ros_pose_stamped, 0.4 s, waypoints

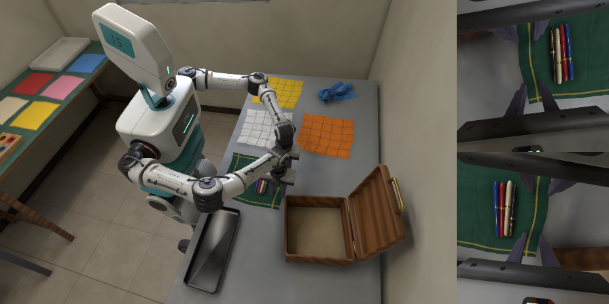R 508 -62 25, 0 0 -100, 100 -1 0, 34. L 510 60 25, 0 0 -100, -100 1 0, 33. Base. Camera 621 -632 1052, -29 56 -77, 94 29 -15
right_pose: {position: {x: 0.5080, y: -0.0624, z: 0.0252}, orientation: {x: -0.711, y: -0.703, z: 0.001, w: 0.000}}
right_gripper: {position: 0.0337}
left_pose: {position: {x: 0.5099, y: 0.0603, z: 0.0246}, orientation: {x: 0.704, y: -0.710, z: -0.001, w: 0.001}}
left_gripper: {position: 0.0334}
base: {forward: 0.0000, left: 0.0000, turn_left: 0.000}

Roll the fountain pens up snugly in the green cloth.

right_pose: {position: {x: 0.5064, y: -0.0617, z: 0.0128}, orientation: {x: -0.708, y: -0.706, z: -0.003, w: -0.001}}
left_pose: {position: {x: 0.5100, y: 0.0604, z: 0.0129}, orientation: {x: 0.704, y: -0.710, z: -0.001, w: 0.001}}
